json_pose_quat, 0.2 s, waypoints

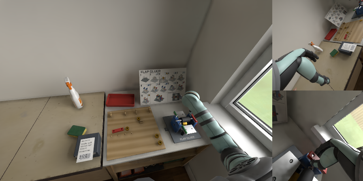R 359 -562 835, -3 -2 -100, -16 -99 2, 15, tips 13 24 104, 18 51 105, 4 51 105. L 358 379 1119, 0 0 -100, -87 50 0, 64, tips 13 -1 104, 17 -78 106, 3 -77 105. Base. Head -22 36. Camera 127 -33 1398, 69 -30 -66, -37 -93 4
{"right": {"position": [0.359, -0.562, 0.835], "rotation": [0.011, 0.997, -0.078, -0.013], "gripper": 0.015, "thumb": [0.013, 0.024, 0.104], "index": [0.018, 0.051, 0.105], "middle": [0.004, 0.051, 0.105]}, "left": {"position": [0.358, 0.379, 1.119], "rotation": [0.001, -0.501, 0.865, 0.001], "gripper": 0.064, "thumb": [0.013, -0.001, 0.104], "index": [0.017, -0.078, 0.106], "middle": [0.003, -0.077, 0.105]}, "base": [0.000, 0.000, 0.000], "head": [-0.383, 0.627]}

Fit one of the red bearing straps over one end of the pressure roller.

{"right": {"position": [0.360, -0.562, 0.830], "gripper": 0.000, "thumb": [0.014, 0.039, 0.100], "index": [0.017, 0.042, 0.102], "middle": [0.004, 0.044, 0.102]}, "head": [-0.381, 0.628]}
